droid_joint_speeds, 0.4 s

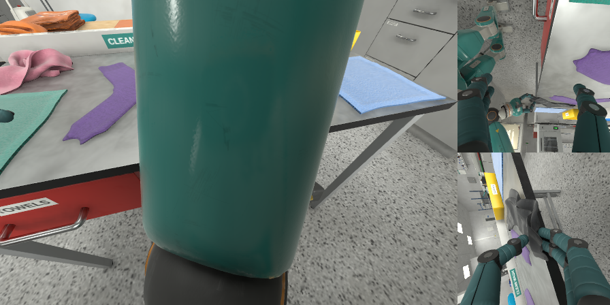R joints 105 -1 -135 114 60 -98 5, 368 -129 818, 75 -48 -45, -37 26 -89, 14, tips 0 -17 146, 12 15 147, -12 14 147. L joints -59 140 34 109 -12 34 -14, 362 240 902, 0 -58 -81, 100 0 0, 126, tips 0 75 145, 12 -74 147, -12 -74 147. Torso joints 482. Base. Head -15 50. Camera 183 -20 1033, 62 -17 -77, -26 -97 0

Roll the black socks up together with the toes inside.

[-0.03, -0.03, -0.01, -0.03, 0.00, -0.01, 0.01, 1.00, 0.000, 0.016, -0.001, 0.000, -0.016, 0.000, 0.000, -0.016, 0.000, 0.00, 0.00, 0.00, 0.00, 0.00, 0.00, 0.00, 0.00, 0.000, 0.000, 0.000, 0.000, 0.000, 0.000, 0.000, 0.000, 0.000, 0.000, 0.000, 0.000, 0.000, 0.00, 0.00]
